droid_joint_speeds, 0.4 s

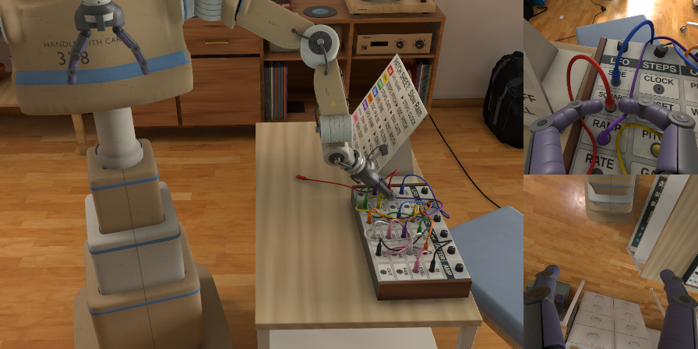R joints 142 -12 -95 79 -84 52 92, 284 11 1239, 0 0 -100, 0 100 0, 126, tips 0 -74 146, 0 74 147. L joints 62 55 -118 66 -51 -40 -70, 291 688 799, 1 71 -70, 100 -3 -1, 17, tips 0 17 130, 0 -17 130. Torso joints 579. Base. Camera 1421 9 1732, -79 22 -57, 28 96 -2

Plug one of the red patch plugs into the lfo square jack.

[0.00, 0.01, 0.01, 0.01, 0.00, 0.00, 0.01, 0.00, 0.000, 0.000, 0.000, 0.000, 0.000, 0.000, 0.08, 0.09, 0.01, 0.13, -0.06, -0.02, -0.02, 0.64, 0.000, 0.051, 0.000, 0.000, -0.034, 0.003, 0.000, 0.000, 0.000, 0.000]
